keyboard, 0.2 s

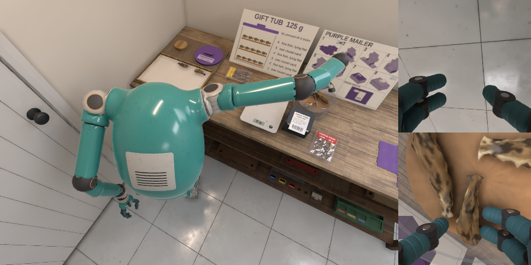R 591 839 746, 5 98 19, -95 10 -29, 35, tips 0 -26 146, 12 27 146, -12 24 146. L -456 1338 221, 10 95 -31, 64 17 75, 39, tips 0 29 146, 12 -28 146, -12 -28 146. Base. Camera 1678, -2 86 51, 100 3 0

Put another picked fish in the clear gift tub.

R> a1 r13 z3
